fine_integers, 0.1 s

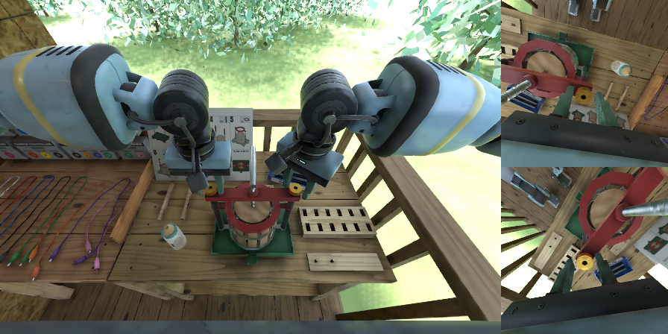R 445 -105 252, -1 1 -100, 65 76 0, 40. L 443 93 252, 1 0 -100, 1 100 0, 39. Base. Head 0 48. Camera 208 0 589, 67 0 -75, 0 -100 0
44454,-10529,25161,-10772,-29426,-68,3952,44349,9308,25220,91,31304,-24,3937,0,0,0,-6,8427

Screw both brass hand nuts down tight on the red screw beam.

44547,-10427,25061,-2932,-31271,-81,3952,44246,9211,25220,-7883,30295,-114,3936,1,-1,2,-11,8427
